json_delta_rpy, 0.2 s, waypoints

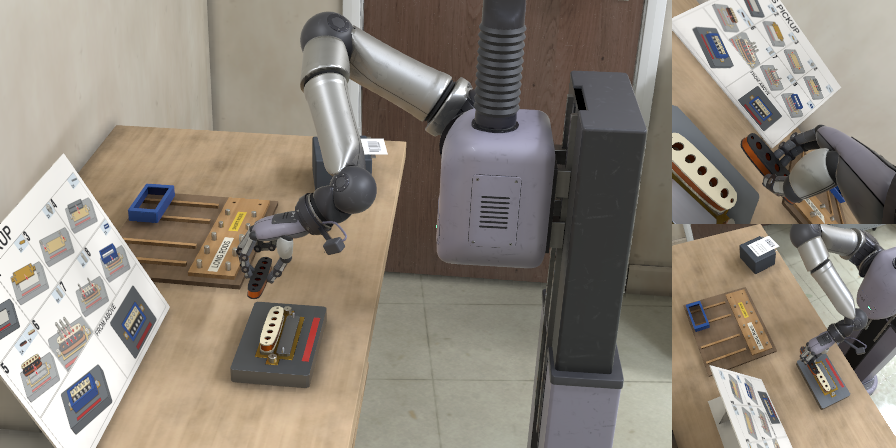R 392 83 951, 26 -1 -97, 97 -2 26, 20, tips 13 23 105, 20 55 105, 5 55 105, -9 36 47. Base. Camera 120 1548 1809, 9 -88 -46, -99 -11 1

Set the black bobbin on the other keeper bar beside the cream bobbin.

{"arm": {"position": {"x": -43.8, "y": 47.8, "z": -11.4}, "rotation": {"roll": 0.1, "pitch": 0.1, "yaw": 0.2}, "grip": 0.06, "thumb": {"thumb_x": 0.6, "thumb_y": 11.2, "thumb_z": -2.6}, "index": {"index_x": -0.2, "index_y": -5.1, "index_z": -1.6}, "middle": {"middle_x": -0.7, "middle_y": -6.1, "middle_z": -2.0}, "ring": {"ring_x": 0.0, "ring_y": 0.0, "ring_z": -0.1}}, "base": {"forward": -0.1, "left": 0.0, "turn_left": 0.0}}
